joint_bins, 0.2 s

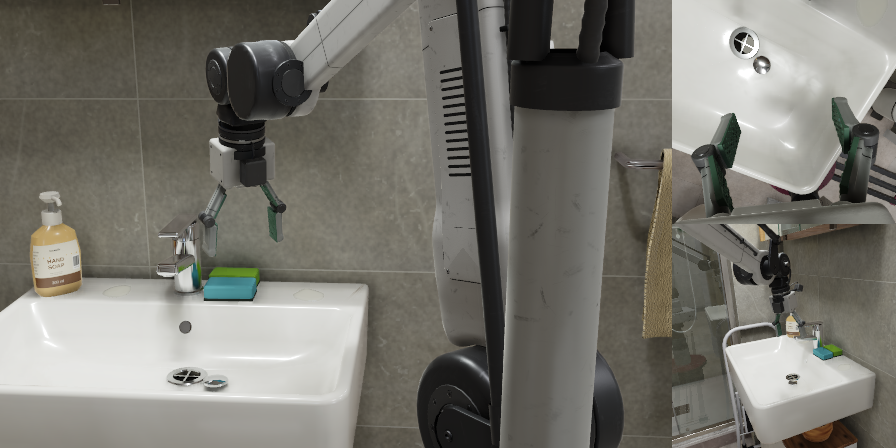R joints 37 11 118 -3 79 1, 496 -371 1018, 12 -16 -98, -62 -78 6, 90. Torso joints 238. Base. Camera -82 670 1361, 37 -89 -26, -92 -38 -1

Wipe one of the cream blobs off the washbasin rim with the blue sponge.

125 135 137 121 122 161 182 128 128 128 128
